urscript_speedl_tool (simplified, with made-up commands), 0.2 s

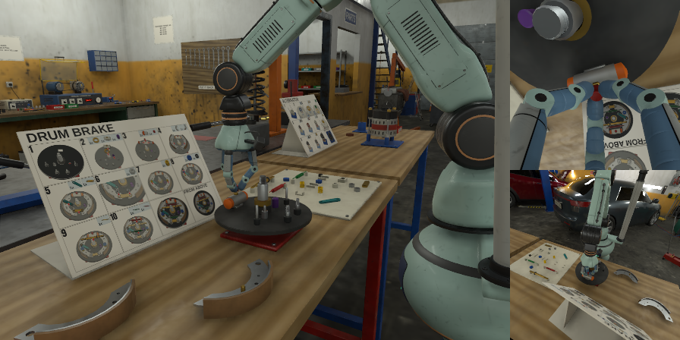R -48 255 839, 1 100 0, -99 1 -16, 7, tips 0 -10 146, 11 7 146, -10 6 146. Base. Camera 355, 0 25 97, 100 1 0

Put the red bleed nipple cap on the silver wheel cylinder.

speedl(in_tool([-0.001, 0.001, 0.021, 0.00, 0.00, 0.00]), a=5)
rq_move(255)
set_thumb([0.000, 0.000, 0.000])
set_index([0.000, 0.000, 0.000])
set_middle([0.000, 0.000, 0.000])
set_base([0.000, 0.000, 0.00])
